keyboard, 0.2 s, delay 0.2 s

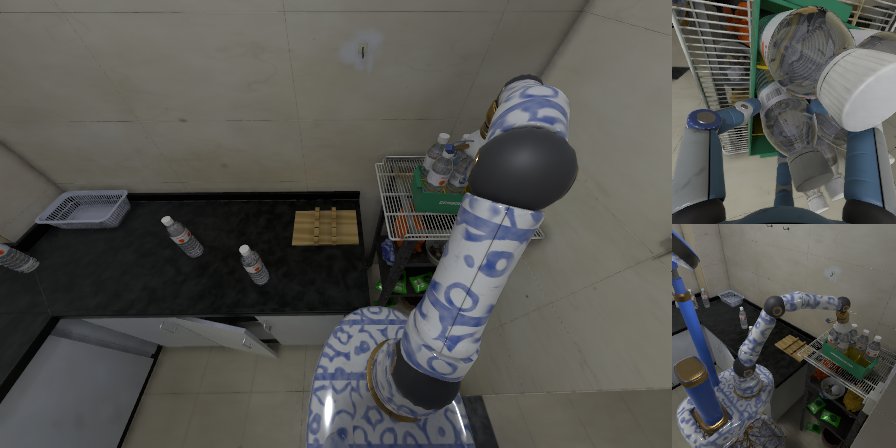R 397 436 556, 10 96 27, 39 -29 87, 63, tips 0 -38 147, 36 21 147, -33 19 147. Base. Head 0 52. Camera 850, 0 78 62, 100 0 0

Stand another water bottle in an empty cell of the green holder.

> a7 r36 q1 z13 thumb 0 1 0 index -1 -1 0
